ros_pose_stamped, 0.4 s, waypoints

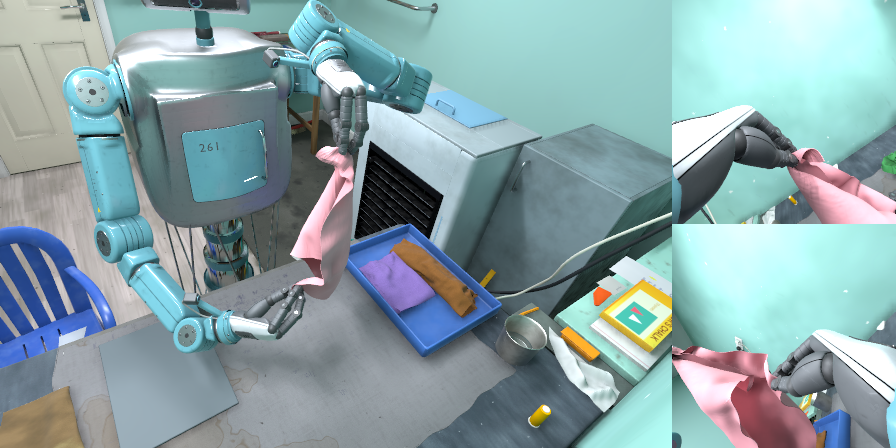R 534 -23 255, -15 87 46, 99 13 9, 0, tips 15 40 125, 21 49 125, 3 45 124. L 503 73 524, 45 -12 -89, -89 -2 -45, 0, tips 15 -40 126, 23 -51 126, 4 -49 126. Base. Camera 945 -253 814, -62 46 -64, 53 84 9
right_pose: {position: {x: 0.5339, y: -0.0227, z: 0.2551}, orientation: {x: -0.314, y: -0.413, z: -0.582, w: 0.627}}
right_gripper: {position: 0.0000}
right_thumb: {thumb_x: 0.0151, thumb_y: 0.0405, thumb_z: 0.1251}
right_index: {index_x: 0.0209, index_y: 0.0492, index_z: 0.1253}
right_middle: {middle_x: 0.0035, middle_y: 0.0448, middle_z: 0.1242}
left_pose: {position: {x: 0.5029, y: 0.0729, z: 0.5239}, orientation: {x: -0.682, y: 0.691, z: -0.206, w: 0.120}}
left_gripper: {position: 0.0000}
left_thumb: {thumb_x: 0.0151, thumb_y: -0.0397, thumb_z: 0.1261}
left_index: {index_x: 0.0227, index_y: -0.0512, index_z: 0.1259}
left_middle: {middle_x: 0.0042, middle_y: -0.0487, middle_z: 0.1257}
base: {forward: 0.0000, left: 0.0000, turn_left: 0.000}

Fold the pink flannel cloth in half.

right_pose: {position: {x: 0.5291, y: -0.0640, z: 0.2953}, orientation: {x: -0.342, y: -0.519, z: -0.546, w: 0.562}}
right_thumb: {thumb_x: 0.0176, thumb_y: 0.0667, thumb_z: 0.1136}
right_index: {index_x: 0.0192, index_y: 0.0325, index_z: 0.1177}
right_middle: {middle_x: 0.0048, middle_y: 0.0381, middle_z: 0.1207}
left_pose: {position: {x: 0.5036, y: 0.1058, z: 0.4952}, orientation: {x: -0.646, y: 0.710, z: -0.281, w: 0.014}}
left_thumb: {thumb_x: 0.0168, thumb_y: -0.0607, thumb_z: 0.1191}
left_index: {index_x: 0.0201, index_y: -0.0372, index_z: 0.1200}
left_middle: {middle_x: 0.0048, middle_y: -0.0424, middle_z: 0.1230}
